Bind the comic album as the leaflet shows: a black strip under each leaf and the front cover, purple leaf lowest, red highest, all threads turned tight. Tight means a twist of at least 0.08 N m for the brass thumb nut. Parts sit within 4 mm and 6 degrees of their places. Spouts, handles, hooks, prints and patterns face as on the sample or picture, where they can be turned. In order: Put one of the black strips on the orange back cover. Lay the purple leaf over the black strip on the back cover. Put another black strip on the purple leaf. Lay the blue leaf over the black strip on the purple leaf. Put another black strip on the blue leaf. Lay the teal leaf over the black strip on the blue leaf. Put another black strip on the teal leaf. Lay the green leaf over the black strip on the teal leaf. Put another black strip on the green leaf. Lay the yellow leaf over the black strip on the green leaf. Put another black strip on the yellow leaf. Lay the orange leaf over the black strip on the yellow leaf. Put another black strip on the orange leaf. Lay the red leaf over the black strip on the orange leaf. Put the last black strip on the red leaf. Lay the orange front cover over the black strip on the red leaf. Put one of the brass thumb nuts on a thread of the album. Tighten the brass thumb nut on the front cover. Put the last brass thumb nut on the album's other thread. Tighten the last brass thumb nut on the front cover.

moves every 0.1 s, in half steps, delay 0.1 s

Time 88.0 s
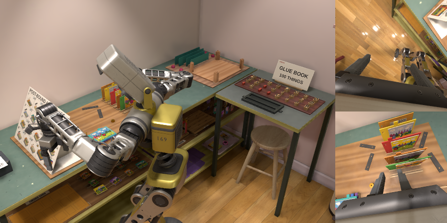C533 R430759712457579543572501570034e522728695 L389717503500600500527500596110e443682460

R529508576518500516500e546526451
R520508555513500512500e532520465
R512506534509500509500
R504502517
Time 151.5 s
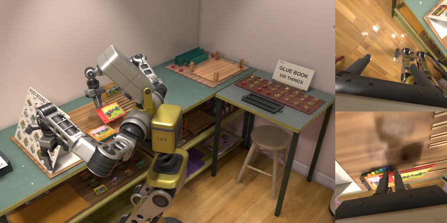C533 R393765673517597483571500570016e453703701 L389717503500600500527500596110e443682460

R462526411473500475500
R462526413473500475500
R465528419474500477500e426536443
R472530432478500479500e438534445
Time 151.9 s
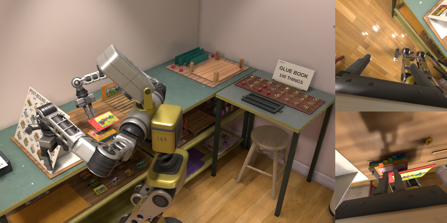C533 R385770654536586464572500570016e435710691 L389717503500600500527500596110e443682460

R481528456485500486500e462532461
R489526477493500493500
R495516491
hold
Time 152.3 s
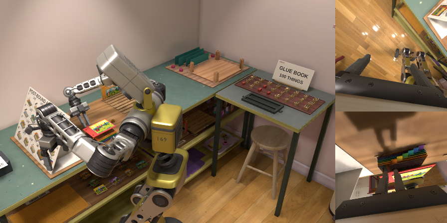C533 R381776644545577454571500570016e425717681 L388717503500600500527500596110e443682460

hold
hold
R502506500500502498500
R502512498500502496500
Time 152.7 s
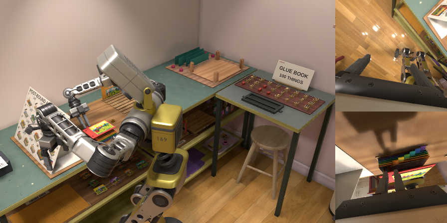C533 R381777643545577454571500570016e425717681 L389717503500600500527500596110e443682460

R502516498
R500518500
R500520500
R500520500
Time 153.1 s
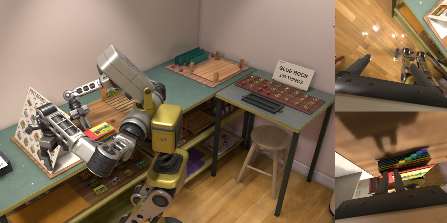C533 R381781643546576454572498569016e424719680 L389717503500600500527500596110e443682460

R500512500
hold
hold
R500500500500500500510
R500500500500500500507
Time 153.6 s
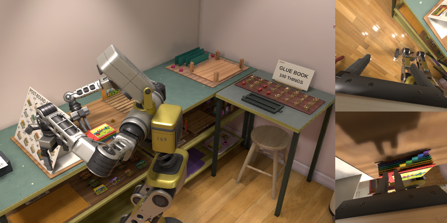C533 R381783643546576454572498569016e424720680 L389717503500600500527500596110e443682460

hold
hold
hold
hold
hold
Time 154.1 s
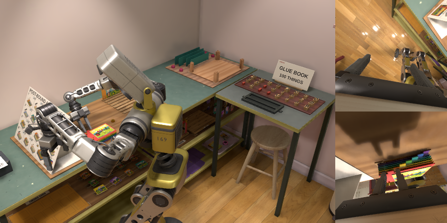C533 R381783643546576454572498569026e424720680 L389717503500600500527500596110e443682460

hold
hold
R495486506
R495472511500500500506
R508464519502502502500
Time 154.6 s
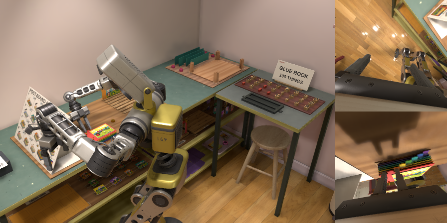C533 R381782644546576454572498569023e424720680 L389717503500600500527500596110e443682460

R531466532506506503500
R557474545509510505500
R581488552511512505500e590464575
R592494555511512505500
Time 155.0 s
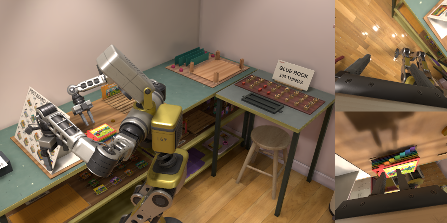C533 R387775650542579455575498566029e432714689 L388717503500600500527500596110e443682460

R596494555513512506500
R596494555513512508500
R596496555513512508500
R596496557513512506500
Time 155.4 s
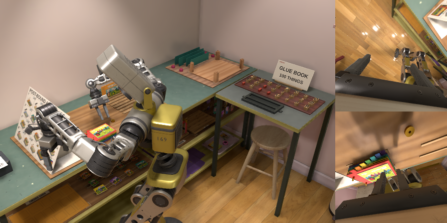C533 R407774662534585460581496558029e456710703 L389717503500600500527500596110e443682460

R596494557513514506500
R596494557513514506500
R596494557513512506500
R596494557513512506500
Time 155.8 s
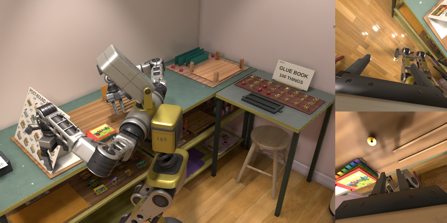C533 R428773675525590465587495549029e484713708 L389717503500600500527500596110e443682460

R596494557513512506500
R596494559513512506500e611544459
R596494559511512505500e604538450
R596496559511514505500e597520443
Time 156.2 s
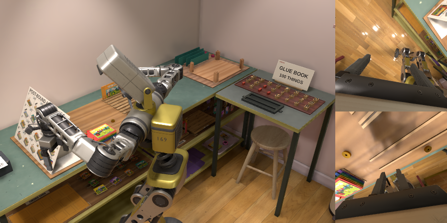C533 R448771687517595472591496540029e511721702 L389717503500600500527500596110e443682460

R596494557514514504500e594494438
R592494555514512504500e582470439
R581494550512510503500e565458445
R560494539510506503500e545460459
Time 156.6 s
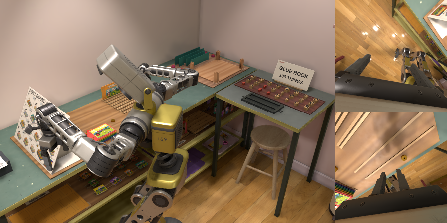C533 R468770699510597479595497531029e532721688 L389717503500600500527500596110e443682460

R537496524506504503500
R519498512
hold
hold
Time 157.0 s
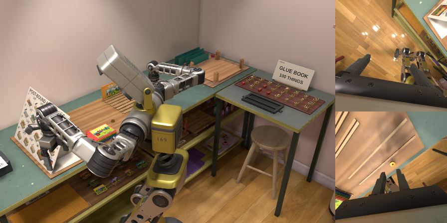C533 R478769705507598483596498527029e539716682 L389717503500600500527500596110e443682460

hold
hold
hold
B500500505
B500500513
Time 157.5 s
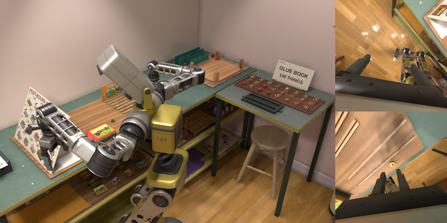C533 R478769705507598484596498527029e538716682 L389717503500600500527500596110e443682460

B500500523
R498500500 B500500532
L500500498 B500500541
B500500549
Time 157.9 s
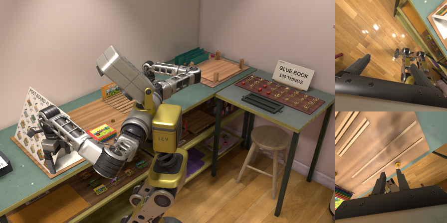C533 R469769705508598484594498533029e532716686 L393717498500600500521500598110e450682458

B500500556
L502500500 B500500563
R498500498 B500500569
B500500573
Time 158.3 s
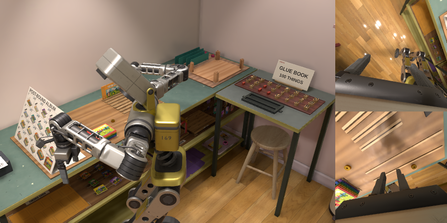C533 R448769702511598485588498548029e513716693 L408717484500600500504500600110e470683455

B500500577
B500500580
B500500581
B500500581
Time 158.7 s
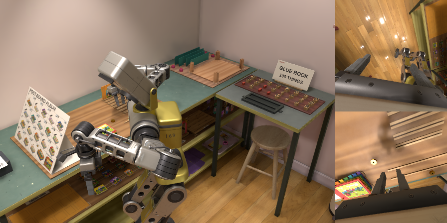C533 R420769691514598488574498567029e485716697 L431717471500600500481500598110e498683456

B500500581
B500500579
B500500576
B500500572
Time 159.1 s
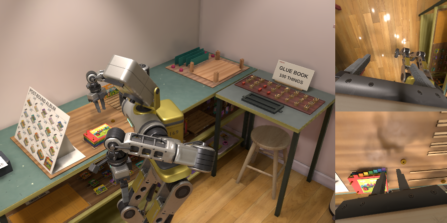C533 R394769673516598492556497583029e455716695 L458717462500600500458500591110e527683464

B500500567
B500500561
R500500502 B500500554
B500500546
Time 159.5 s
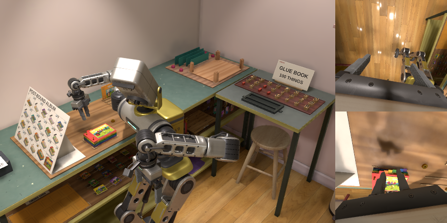C533 R376769654518598496538497593029e432716688 L482717460500600500440500580110e549683476

B500500538
B500500529
B500500520
R502500502 L498500500 B500500511
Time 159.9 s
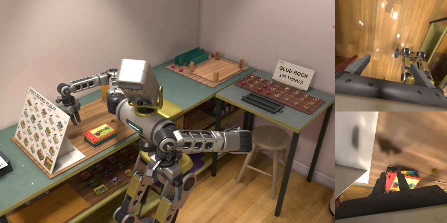C533 R368769641518598498527497596029e419716681 L495717461500600500431500573110e560683485

B497500503
B488500499
B476500499
B463500500
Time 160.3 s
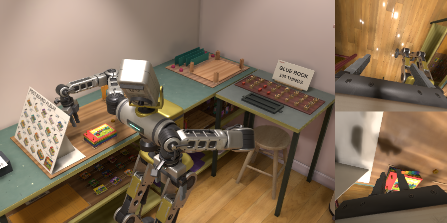C533 R368770640518598498525497597029e419716682 L498718462500600500430500571110e563683488

B453500500
B444500500
B439500500
B436500500
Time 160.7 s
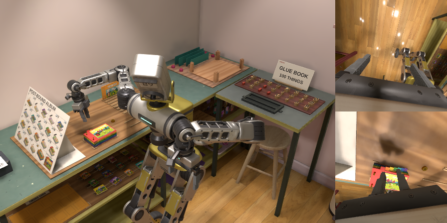C533 R382769654518598498525497597029e432716695 L512717476500600500430500571110e577683502

L500500500 B436500500
B439500499
B444500499
B452500500
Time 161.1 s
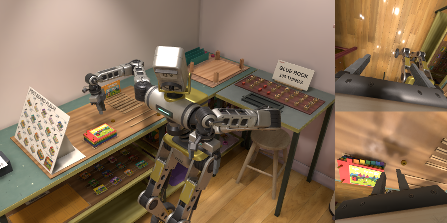C533 R402769674518598498525498597029e452716715 L532717496500600500430500571110e596683521

B461500500
B473500500
B486500500
B497500497
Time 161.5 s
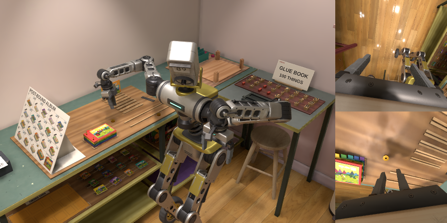C533 R414769686518598498525498597029e465716727 L545717508500600500430500571110e609683533

B501500487
B501500472
R502500502 B500500458
L498498500 B499500446
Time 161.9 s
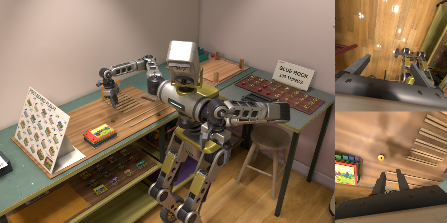C533 R417769691518598497529498596029e469716730 L540717507500600500433500574110e606683530

R500500502 L496500500 B499500437
R502500502500502500500 B499500430
B500500427
B500500427
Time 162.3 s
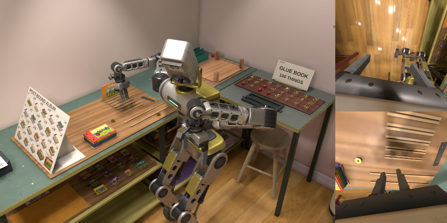C533 R432769710517598494546498589029e490716739 L519717507500600500448500585110e587682518

B500500431
B500500437
B500500446
R498500500 B500500458
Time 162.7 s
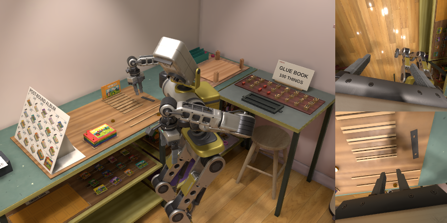C533 R452769728515598490564498577029e515716744 L495717512500600500466500594110e564682508

B500500472
L502500498 B500500486
R498500498500498500500
hold
